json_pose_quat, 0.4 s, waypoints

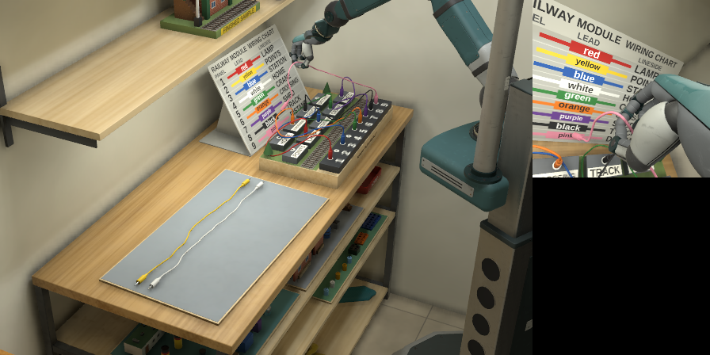R 716 159 1053, 1 18 -98, 100 -3 0, 0, tips 17 41 107, 20 52 108, 6 44 68. Base. Camera -1200 1541 2102, 71 -47 -52, -55 -84 0
{"arm": {"position": [0.716, 0.159, 1.053], "rotation": [0.062, -0.714, -0.694, -0.064], "gripper": 0.000, "thumb": [0.017, 0.041, 0.107], "index": [0.020, 0.052, 0.108], "middle": [0.006, 0.044, 0.068]}, "base": [0.000, 0.000, 0.000]}

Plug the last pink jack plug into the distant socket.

{"arm": {"position": [0.710, 0.144, 1.075], "rotation": [0.061, -0.719, -0.689, -0.064], "thumb": [0.018, 0.045, 0.105], "index": [0.020, 0.049, 0.107], "middle": [0.006, 0.043, 0.069]}}
